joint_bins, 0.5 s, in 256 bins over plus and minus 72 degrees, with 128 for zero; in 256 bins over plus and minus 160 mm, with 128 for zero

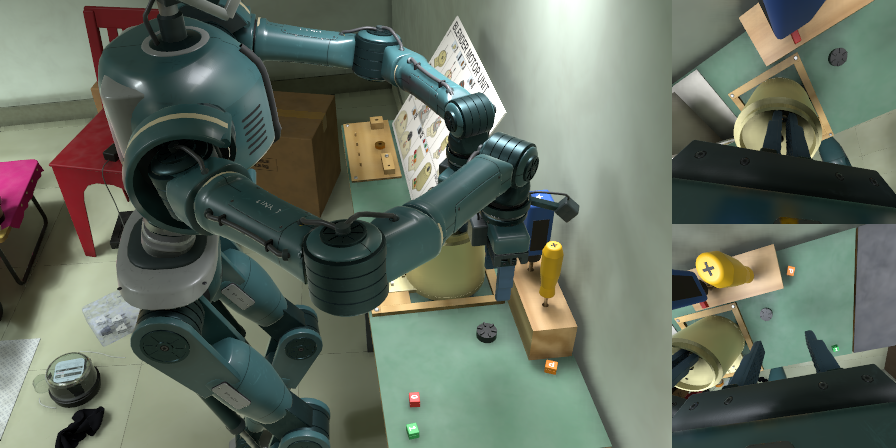R joints 102 55 -103 101 -84 85 -134, 468 -278 983, 0 0 -100, -2 -100 0, 58. L joints 80 -4 -82 70 77 -94 30, 463 -95 940, 1 -2 -100, -68 -73 1, 8. Torso joints 405. Base. Camera 217 -1039 1734, 2 78 -63, 99 -8 -7

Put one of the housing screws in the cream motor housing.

128 128 128 128 128 128 128 133 128 127 128 127 128 128 125 0 128 128 128 128
